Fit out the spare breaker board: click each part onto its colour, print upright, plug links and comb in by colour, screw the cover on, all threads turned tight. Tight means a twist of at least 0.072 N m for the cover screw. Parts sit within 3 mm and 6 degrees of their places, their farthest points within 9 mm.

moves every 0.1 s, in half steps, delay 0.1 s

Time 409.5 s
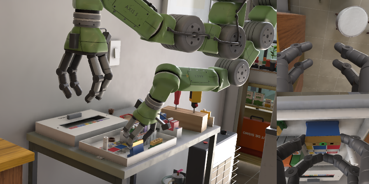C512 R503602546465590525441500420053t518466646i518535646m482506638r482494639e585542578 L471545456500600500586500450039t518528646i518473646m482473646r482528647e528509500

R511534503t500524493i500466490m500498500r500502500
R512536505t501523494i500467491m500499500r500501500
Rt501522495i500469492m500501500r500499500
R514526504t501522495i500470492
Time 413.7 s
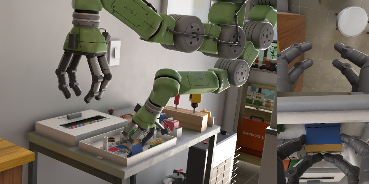C512 R502605547463589528440500420054t518466646i518536646m482507640r482492640e586543578 L471545456500600500586500450039t518528646i518473646m482473646r482528647e529509500

R509498498512500519500i502469492m500501500r500499500
R512498495514498522500i502469492
R510496494514498522500i502470492
R510500496514500519500i503469492
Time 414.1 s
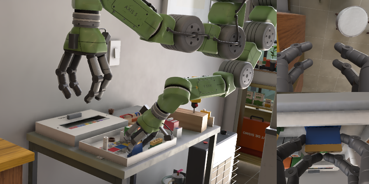C512 R503605546450579536441499419054t518466646i518536646m482508640r482492640e591544577 L471545456500600500586500450039t518528646i518473646m482473646r482528647e529509500

R509500498512500516500i503469492m500499500r500501500
R506500497508500512500i503469492
R504502499i503469492
R503502500i503469492
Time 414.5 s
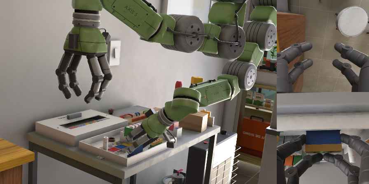C512 R504605546444572541441499419054t518466647i518536646m482508640r482492640e592545575 L471545456500600500586500450039t518528646i518473646m482473646r482528647e529509500

R503502500i503469492
Ri503469492
Ri503469492m500501500r500499500
Ri503470492
Rt500520495i503470492
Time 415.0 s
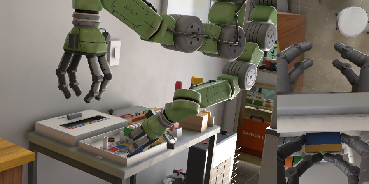C512 R504606546444572540441499419054t518466646i518536646m482508640r482491640e592545575 L471545456500600500586500450039t518528646i518473646m482473646r482528647e529509500

Ri503471492
Rt500510498i502486498
Rt500499500i500500501
Ri500501500m500501500r500499500
Rt500498500i500501500m500502500r500498500
Rt500498500i500502499m500503500r500497500
Rt500497500i500503500m500504501r500496501
Rt500492500i500509500m500518504r500482504
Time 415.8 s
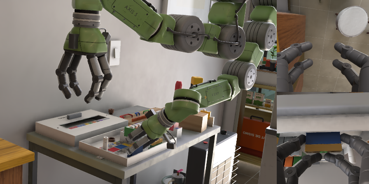C512 R504606546444572540441499419060t518463647i518539647m482510640r482489640e592545575 L471545456500600500586500450039t518528646i518473646m482473646r482528647e529509500

Rt500492500m500527505r500473505
Rt500495500i500505500m500526505r500474505
Rt500501500i500500499m500518503
Ri500497500r500491501
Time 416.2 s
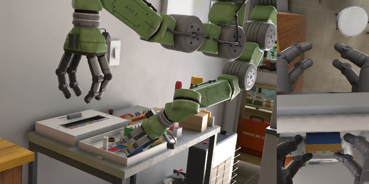C512 R504606546444572540441499419075t518456647i518546647m482535646r482464646e592545575 L471545456500600500586500450039t518528646i518473646m482473646r482528647e529509500

Ri500496500
Rm500502500
hold
hold
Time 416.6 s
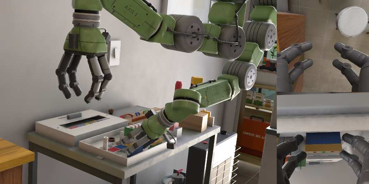C512 R504606546444572540441499419069t518458647i518543647m482541647r482459647e592545575 L471545456500600500586500450039t518528646i518473646m482473646r482528647e529509500

R500490503495500491500
R497478503487500482500
R496470504482500473500
R495470507479502470500
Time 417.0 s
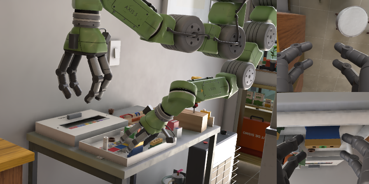C512 R504602546453581534441500419069t518458647i518542647m482542647r482459647e590544577 L471545456500600500586500450039t518528646i518473646m482473646r482528647e529509500

R494470505480502472500
R496474504480500475500
R498482504484500479500
R500492503490500485500
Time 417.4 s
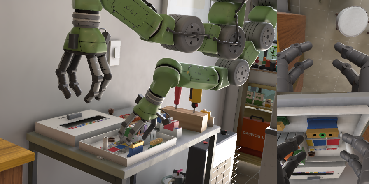C512 R503598546469592522441499420069t518458647i518542647m482542647r482459647e585542579 L471545456500600500586500450039t518528646i518473646m482473646r482528647e529509500

hold
R501498501499500499500
R503498500
hold
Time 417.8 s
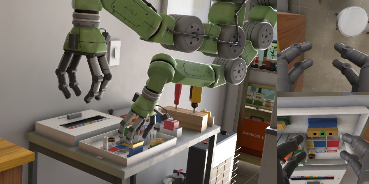C512 R503598546472594520441500420069t518458647i518542647m482542647r482459647e583541579 L471545456500600500586500450039t518528646i518473646m482473646r482528647e529509500

Rt500503500i500497500m500497500r500503500
Rt500508500i500492500m500492500r500508500
Rt500512500i500488500m500488500r500512500
Rt500512500i500488500m500488500r500512500
Rt500511500i500488500m500488500r500511500
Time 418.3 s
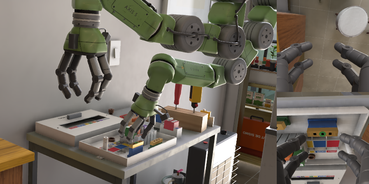C512 R503598546472594520441500420052t518467647i518534647m482534647r482467647e583541579 L471545456500600500586500450039t518528646i518473646m482473646r482528647e529509500

Rt500507498i500490498m500490498r500510498
Rt500502500i500498500m500499500r500502500
Rt500503499i500496499m500496499r500504499
Rt500512497i500484495m500484495r500515495
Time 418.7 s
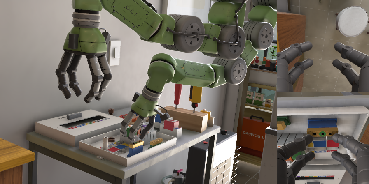C512 R503598546472594520441500420034t518475646i518525646m482525646r482476646e583541579 L471545456500600500586500450039t518528646i518473646m482473646r482528647e529509500

Rt500501500i500499500m500499500r500501500
Rt500505499i500492498m500493498r500508498
Rt500494502i500508503m500508503r500492503
hold
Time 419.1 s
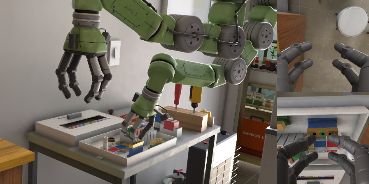C512 R503598546472594520441500420022t518480645i518518645m482518644r482483644e583541579 L471545456500600500586500450039t518528646i518473646m482473646r482528647e529509500

Rm500506502
hold
R503500500
R503504500
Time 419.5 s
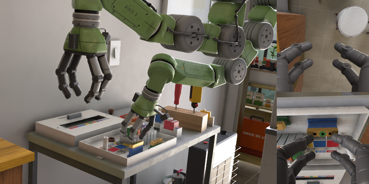C512 R503598546472594520441500420031t518476646i518524647m482523646r482477646e583541579 L471545456500600500586500450039t518528646i518473646m482473646r482528647e529509500

R501508501
R504512502
R507518505
R508524506
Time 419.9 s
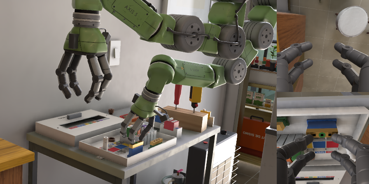C512 R503599546472594520441499420031t518476646i518523646m482523646r482476646e583541579 L471545456500600500586500450039t518528646i518473646m482473646r482528647e529509500

R508530506t501500501
R509536508
R512542508t501501500i500497500m500496499r500504499
R512544508t501506499i500491498m500490497r500510497
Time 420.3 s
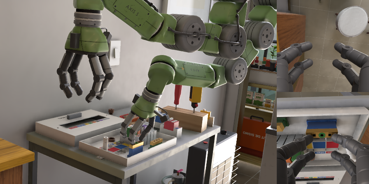C512 R503599546471594520441499420031t518476646i518523646m482523646r482476646e583541579 L472545456500600500586500450039t518528646i518473646m482473646r482528647e528509500

Rt501510498i500485496m500484495r500516495
Rt501515496i500480493m500481493r500519493
Rt501514497
R511538509t501509499i500490498m500499500r500501500
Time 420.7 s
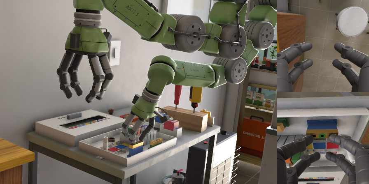C512 R503599546472594520441499419027t517476644i518519644m482507641r482493641e583541578 L472545456500600500586500450039t518528646i518473646m482473646r482528647e528509500

R509524508t501503501i500497501m500509504r500491504
R507510505
R504496504t501500501i500499501m500508503r500492503
R503486503t501499501i500501501m500506502r500494502
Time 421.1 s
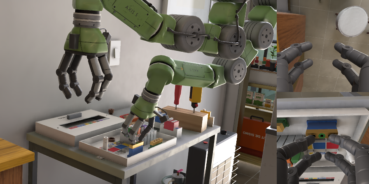C512 R503599546473594520441500420022t518479645i518518645m482513644r482486644e583541579 L471545456500600500587500450039t518528646i518473646m482473646r482528647e528509500

R503484503t500497501i500502501m500505501r500495501
Rt500497502i500506502m500508502r500492502
hold
Rm500505501
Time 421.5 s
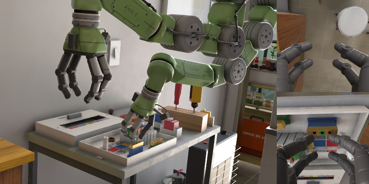C512 R503597547472594520441500420028t518477646i518521646m482520646r482479646e583541579 L471545456500600500586500450039t518528646i518473646m482473646r482528647e529509500

Ri500502500
hold
R503486500t500497500i500503500m500503500r500497500
R503468503i500503500
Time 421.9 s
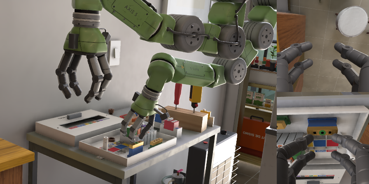C512 R503597547472594520441500420031t518476647i518524647m482524647r482476647e583541579 L471545456500600500586500450039t518528646i518473646m482473646r482528647e529509500

R500456518
R495452539501500501500
R488464567
R482484591503500503500
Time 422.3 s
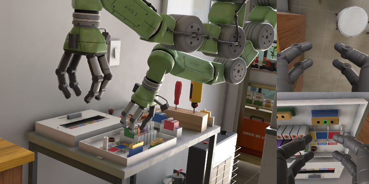C512 R501588552471594520441499419037t518474647i518526647m482526647r482474647e584542582 L471545456500600500586500450039t518528646i518473646m482473646r482528647e529509500

R478502605
R477510609504502504500
R478514611
R478514611504500504500
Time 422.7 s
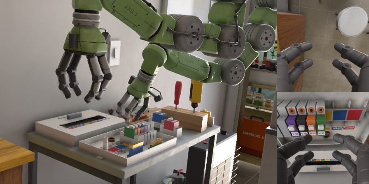C512 R496588574469593522440499420037t518474647i518526647m482526647r482474647e586545592 L471545456500600500586500450039t518528646i518473646m482473646r482528647e529509500

R478514611504500504500
R478514611504500504500
R478512611504500504500
R478512611504500504500
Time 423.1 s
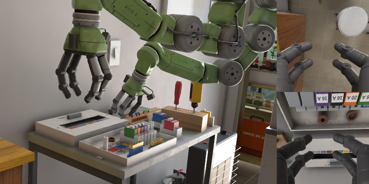C512 R491592598467591524441499419037t518474647i518526647m482526647r482474647e586546600 L471545456500600500586500450039t518528646i518473646m482473646r482528647e528509500

R477512612504500504500
R477512612504500504500
R478514611504500504500
R478512611504500504500
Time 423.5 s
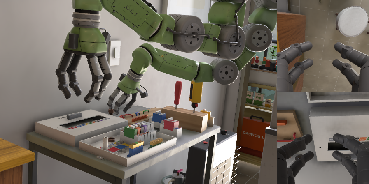C512 R485595622465590526441500419037t518474647i518526647m482526647r482474647e584546607 L471545456500600500586500450039t518528646i518473646m482473646r482528647e528509500

R478512611504500504500
R478512611504500504500
R478512611
R478512608504500504500
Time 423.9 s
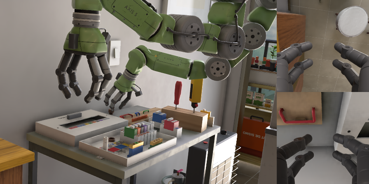C512 R479598646462589527441500419037t518474647i518526647m482526647r482474647e578543616 L471545456500600500586500450039t518528646i518473646m482473646r482528647e528509500

R479512602
R482512594504502504500
R487510570
R493512544
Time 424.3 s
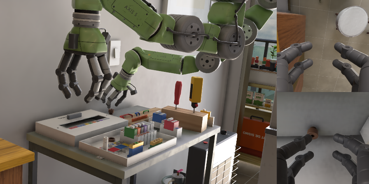C512 R475601668461587530440500420037t518474647i518526647m482526647r482474647e572537624 L471545456500600500586500450039t518528646i518473646m482473646r482528647e529509500

R497508521
hold
hold
hold
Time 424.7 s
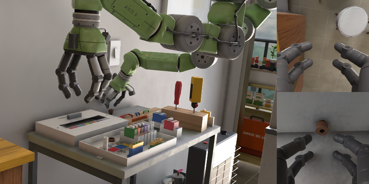C512 R474602672460587530440500420037t518474647i518526647m482526647r482474647e570536626 L471545456500600500586500450039t518528646i518473646m482473646r482528647e529509500

hold
R501510501
R503522503
R504524502500498503500
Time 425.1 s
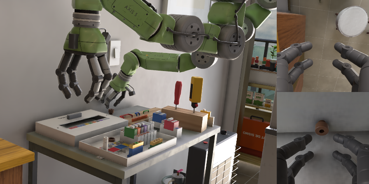C512 R473604672460587530440500420037t518474647i518526647m482526647r482474647e569535626 L471545456500600500586500450039t518528646i518473646m482473646r482528647e529509500

R503520500
R504512499500500500500
R503502500
hold
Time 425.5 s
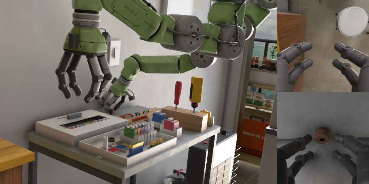C512 R474608672460587530441500419037t518474647i518526647m482526647r482474647e569535626 L471545456500600500586500450039t518528646i518473646m482473646r482528647e529509500

hold
Rt500504500i500497500m500497500r500503500
Rt500510500i500491500m500491500r500509500
Rt500512500i500488500m500488500r500512500
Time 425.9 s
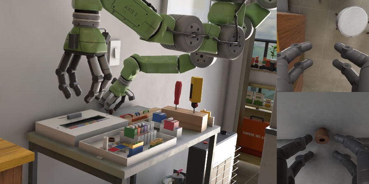C512 R474608672460587530441500419031t518477647i518524647m482524647r482476647e569535626 L471545456500600500586500450039t518528646i518473646m482473646r482528647e529509500

Rt500504499i500495499m500495499r500505499
Rt500507497i500489496m500490496r500510496
Rt500512494i500481492m500486493r500515493
Rt500514494i500480492m500484493r500516493
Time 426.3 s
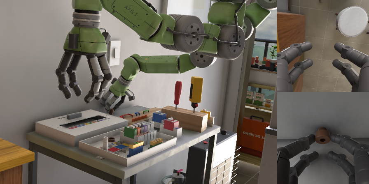C512 R474608672460587530441500419022t518482646i518519646m482512644r482488644e569535626 L471545456500600500586500450039t518528646i518473646m482473646r482528647e529509500

Rt500515494i500479492m500488495r500513495
Rt500514495m500493498r500507498
hold
hold
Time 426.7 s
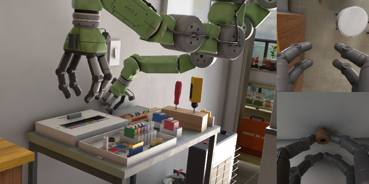C512 R474608672460587530441500419021t518483646i518519646m482506642r482494642e569535626 L471545456500600500586500450039t518528646i518473646m482473646r482528647e529509500

R504482499
R505464493
R504450475500498500500
R506448452500496500500
